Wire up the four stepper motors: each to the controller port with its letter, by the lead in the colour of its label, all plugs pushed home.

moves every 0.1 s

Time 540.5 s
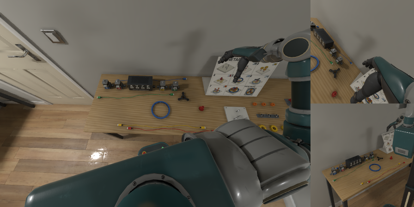C565 R582592335499600500473499596096t515488623i521606624m504606625r487607622l472604602e612590249

R499499499
Rm500498500
Ri498500500m500481499r500489501l500498501
Ri496500500m500456485r500458494l502476507
Ri495500500m502446462r502437467l506446496
Rm502460457r503451448l507440468
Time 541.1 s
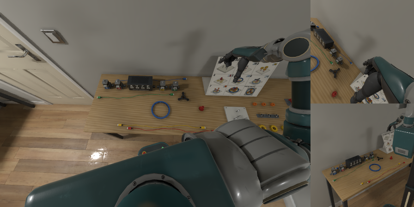C565 R582592335499600500473500596080t515488623i517606624m504560608r488561612l474575609e612590249

Ri498500500m502484470l505463455
Rl501490466
Rm500499494l500500486
Rm500500496r500500498l500502495
Rr500501496l500501497 B499503498
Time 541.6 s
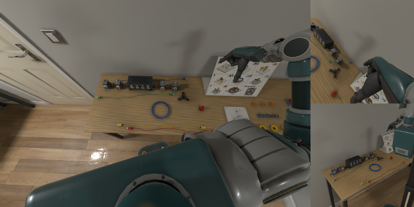C565 R582592335499600500473499596072t515488623i515605624m506543576r490540570l479538562e612590249

B498511494
Rr500500498 B496523488
Rr500500499 B493536482
R495498497 B491547477
B490555472
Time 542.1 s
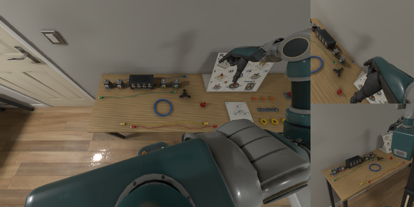C565 R580592334499600500473500596072t515488623i515606624m506544575r490540566l478539560e611590248

B489562469
B488567466
B488569465
B488569464
B489568466
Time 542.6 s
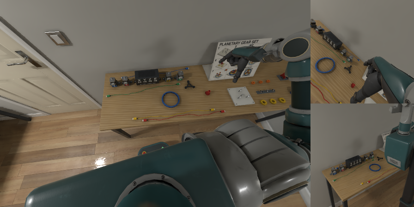C565 R581591335499600500473499596072t515488623i515606624m506544575r490540566l478539560e609590246

B489565468
B490558470
B491550474
B492540479
B494530485
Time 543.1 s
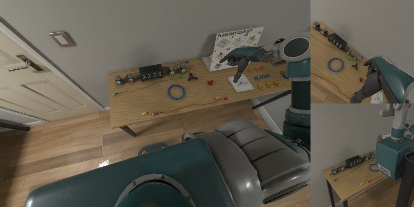C565 R582591335499600501473499596072t515488623i515606624m506544575r490540566l478539560e613590249

B496518491
hold
hold
hold
hold
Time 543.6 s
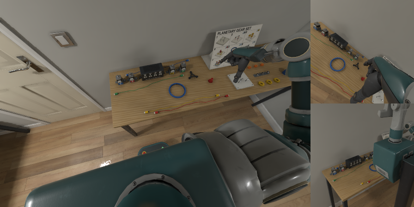C565 R582592335499600500473499596072t515488623i515606624m506544575r490540566l478539560e612590249

hold
hold
hold
hold
hold
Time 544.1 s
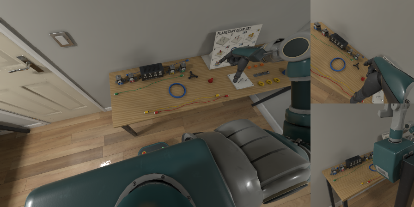C565 R582592335499600500473500596072t515488623i515606624m506544575r490540566l478539560e612590249

R499501499
R498505499e500507499
R498511499e500513500
R499517499e500519500
R499522499e499522499
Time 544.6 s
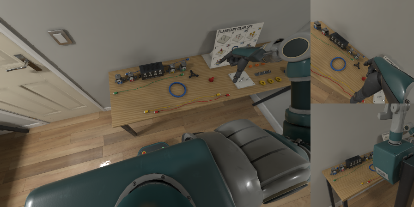C565 R581592335499600500473500596072t515488623i515606624m506544575r490540566l478539560e612591249

R499527499e498525497
R499526499e499525497
R499524499e499524499
R499522499e500523500
R499523500e499524499
